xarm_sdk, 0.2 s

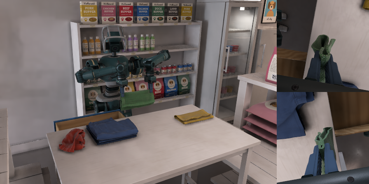R 488 -120 1101, 9 1 -100, -100 0 -9, 8. L 492 120 1101, 10 1 -100, 100 0 10, 10. Base. Camera 2085 -802 1723, -84 43 -33, 45 89 1
right.set_servo_cartesian([488.0, -120.4, 1101.1, -175.1, 0.4, -89.9])
right.set_gripper_position(59)
left.set_servo_cartesian([491.7, 119.6, 1101.3, 174.5, -0.4, 90.0])
left.set_gripper_position(80)
base.move(0.0, 0.0, 0.0)

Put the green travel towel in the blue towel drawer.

right.set_servo_cartesian([487.8, -121.0, 1101.2, -175.1, 0.4, -89.9])
right.set_gripper_position(34)
left.set_servo_cartesian([491.5, 119.3, 1101.5, 174.5, -0.5, 90.1])
left.set_gripper_position(49)
base.move(-7.5, -31.7, -0.1)
